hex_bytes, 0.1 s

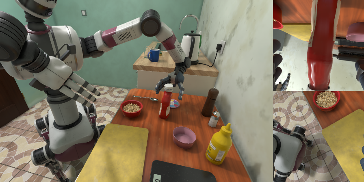R -201 220 402, 27 79 55, 81 12 -57, 126, tips 0 -76 145, 23 74 147, 0 74 147, -23 74 147. L 178 360 622, -48 50 -73, 86 7 -51, 112, tips 0 67 146, 23 -64 148, 0 -63 148, -23 -66 148. Camera 496, 0 49 87, 100 -1 0

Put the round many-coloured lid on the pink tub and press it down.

80080080080080080000080080080080080080080080080080080080081480472E80083E7F105B800800800800800800800800800800800800
